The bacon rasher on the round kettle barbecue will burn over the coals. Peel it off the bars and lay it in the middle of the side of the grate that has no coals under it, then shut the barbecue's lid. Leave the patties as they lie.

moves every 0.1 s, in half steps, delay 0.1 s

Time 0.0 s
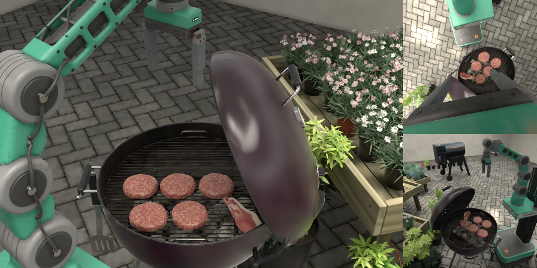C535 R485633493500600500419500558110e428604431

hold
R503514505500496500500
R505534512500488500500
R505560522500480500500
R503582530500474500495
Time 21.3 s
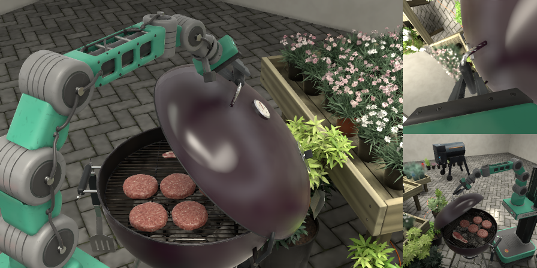C535 R523668556554568550422562501026e436611447

R392530503500498498500
R397536502499500498500
R401540501499500496500
R403544502499500496500
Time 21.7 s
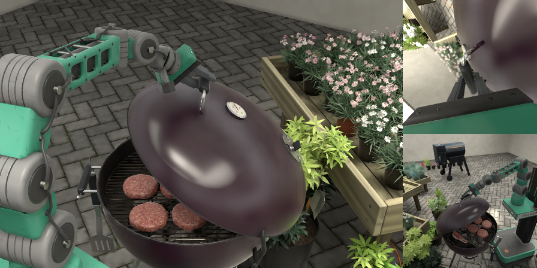C535 R501673556561562550428570501029e427609441

R405548502499500496500
R411552502499500496500
R413556502499500496500
R418560501499500494500
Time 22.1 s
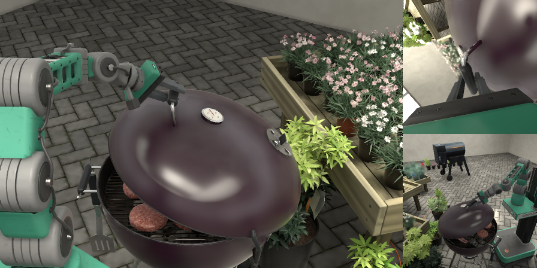C535 R481683556566557550435576501031e422610441

R424560500499500494500
R432558500499500494500
R444552501499500496500
R457544500500500498500
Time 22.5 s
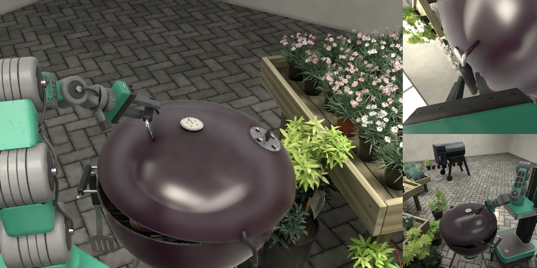C535 R464696557571550549442582501032e416614449

R467534500500500500500
R473528500500500500500
R479522501500500500500
R482518500
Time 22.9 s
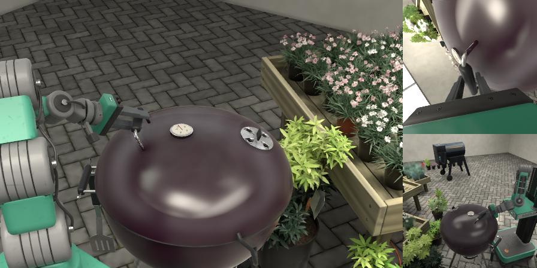C535 R457703557573547549446584501033e411618455

R485516501500500502500
R490510500
hold
hold
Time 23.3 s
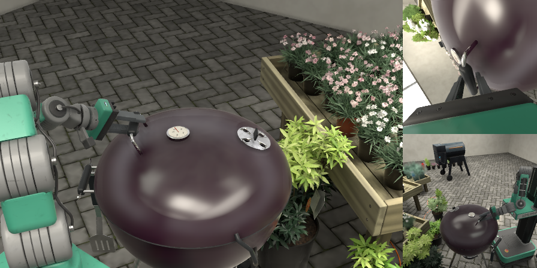C535 R454706557574546549447585501033e409620458

R496504499
R496504499499500504527
Re505506487
hold
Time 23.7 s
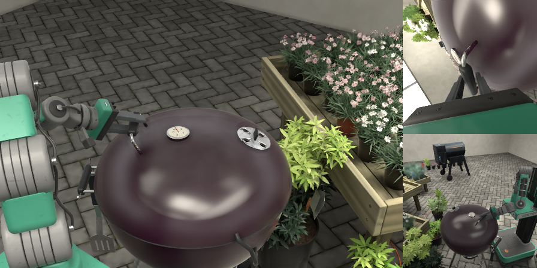C535 R454706557574546549447585501033e409620458

hold
hold
hold
R502500500
